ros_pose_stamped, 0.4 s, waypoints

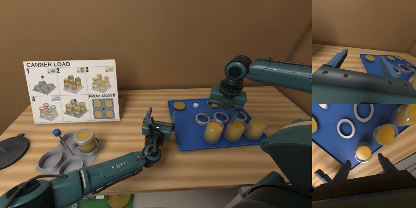R 343 -443 140, -1 -1 -100, -76 -65 1, 80. L 493 -271 113, 76 -65 1, -65 -76 0, 94. Base. Head -27 40. Camera 105 -39 545, 68 -35 -65, -46 -89 0
right_pose: {position: {x: 0.3430, y: -0.4428, z: 0.1403}, orientation: {x: 0.908, y: -0.418, z: -0.002, w: 0.007}}
right_gripper: {position: 0.0798}
left_pose: {position: {x: 0.4930, y: -0.2707, z: 0.1132}, orientation: {x: 0.660, y: -0.245, z: 0.666, w: 0.245}}
left_gripper: {position: 0.0940}
base: {forward: 0.0000, left: 0.0000, turn_left: 0.000}
head: {pan: -0.478, tilt: 0.704}

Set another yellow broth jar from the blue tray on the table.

right_pose: {position: {x: 0.3445, y: -0.4420, z: 0.0928}, orientation: {x: 0.907, y: -0.422, z: -0.003, w: 0.007}}
base: {forward: -0.0001, left: 0.0001, turn_left: 0.000}
head: {pan: -0.476, tilt: 0.704}
